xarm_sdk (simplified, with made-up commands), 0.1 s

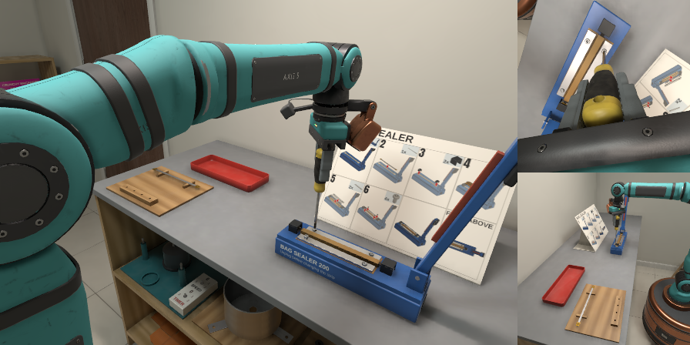R 609 -187 224, -1 1 -100, 89 46 0, 31. Base. Camera -42 -281 518, 85 32 -42, 36 -93 2
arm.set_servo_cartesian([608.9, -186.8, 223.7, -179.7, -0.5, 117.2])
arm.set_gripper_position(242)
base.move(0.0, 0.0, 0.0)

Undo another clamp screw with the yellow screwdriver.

arm.set_servo_cartesian([608.5, -187.1, 223.4, -179.7, -0.6, 81.2])
arm.set_gripper_position(3)
